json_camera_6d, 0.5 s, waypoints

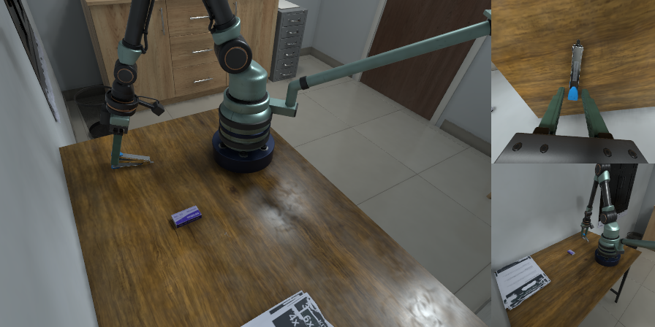R -333 -23 766, -34 75 57, 24 66 -72, 34. Camera 552, 6 -75 -66
{"arm": {"position": [-0.333, -0.023, 0.766], "rotation": [0.909, 0.109, 0.401, 0.237, 0.657, -0.716], "gripper": 0.034}}

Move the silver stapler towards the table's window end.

{"arm": {"position": [-0.326, -0.047, 0.746], "rotation": [0.910, 0.107, 0.400, 0.237, 0.657, -0.716], "gripper": 0.047}}
